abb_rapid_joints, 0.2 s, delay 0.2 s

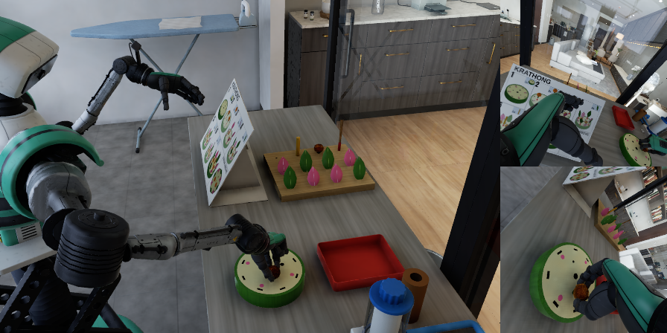R joints 62 107 -82 112 99 -27 -45, 390 -488 72, 14 -28 -95, 79 61 -7, 24, tips 15 26 124, 24 64 126, 6 66 126, -10 43 58, -21 41 52. L joints 43 21 -17 115 61 -76 59, 502 8 325, -12 -85 -51, -99 13 2, 96, tips 15 12 123, 21 -106 124, 4 -106 125, -13 -107 122, -28 -104 102. Torso joints 261. Base. Camera -143 -1039 867, 55 64 -54, 75 -66 -3
T_ROB_R: MoveAbsJ [61.7,107.1,-82.0,112.4,99.4,-26.6,-45.4], vmax, fine, tool0;
T_ROB_R: g_MoveTo 24.3;
T_ROB_R: Set_thumb [15.0,25.5,124.4];
T_ROB_R: Set_index [23.9,63.8,125.6];
T_ROB_R: Set_middle [5.7,65.7,125.5];
T_ROB_R: Set_ring [-9.7,42.6,57.9];
T_ROB_R: Set_little [-21.2,41.4,52.2];
T_ROB_L: MoveAbsJ [43.2,21.3,-16.9,115.1,61.3,-76.3,59.0], vmax, fine, tool0;
T_ROB_L: g_MoveTo 96.0;
T_ROB_L: Set_thumb [15.0,12.0,123.1];
T_ROB_L: Set_index [21.1,-105.6,124.2];
T_ROB_L: Set_middle [4.0,-106.2,125.3];
T_ROB_L: Set_ring [-12.6,-106.9,121.5];
T_ROB_L: Set_little [-28.1,-104.4,102.2];
Set_torso [261.3];
Set_base [0.0,0.0,0.0];

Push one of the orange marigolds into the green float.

T_ROB_R: MoveAbsJ [61.3,106.6,-82.6,112.1,99.0,-25.7,-45.3], vmax, fine, tool0;
T_ROB_R: g_MoveTo 9.6;
T_ROB_R: Set_thumb [16.0,33.1,122.7];
T_ROB_R: Set_index [23.5,60.0,124.7];
T_ROB_R: Set_middle [6.3,62.8,124.4];
T_ROB_R: Set_ring [-9.8,42.3,58.1];
T_ROB_R: Set_little [-20.9,41.5,52.1];
T_ROB_L: MoveAbsJ [43.2,21.3,-16.9,115.0,61.3,-76.3,59.0], vmax, fine, tool0;
Set_base [-0.2,0.0,0.0];
